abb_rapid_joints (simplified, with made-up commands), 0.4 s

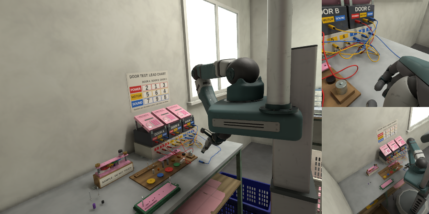R joints 40 81 140 -89 52, 315 -168 67, 57 14 -81, 18 -98 -5, 10, tips 17 29 107, 18 65 108, 6 43 74. Torso joints 806. Camera -76 733 527, 58 -79 -18, -81 -57 -10
MoveAbsJ [40.1,81.3,139.7,-88.6,52.4], v10, fine, tool0;
g_MoveTo 10.3;
Set_thumb [17.2,29.0,106.8];
Set_index [17.6,65.3,107.9];
Set_middle [6.4,43.3,73.7];
Set_torso [806.3];

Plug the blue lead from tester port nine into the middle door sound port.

MoveAbsJ [38.2,93.9,134.2,-99.3,52.5], v150, fine, tool0;
g_MoveTo 10.1;
Set_thumb [16.6,28.3,106.5];
Set_index [17.4,65.4,108.3];
Set_middle [6.4,43.3,73.9];
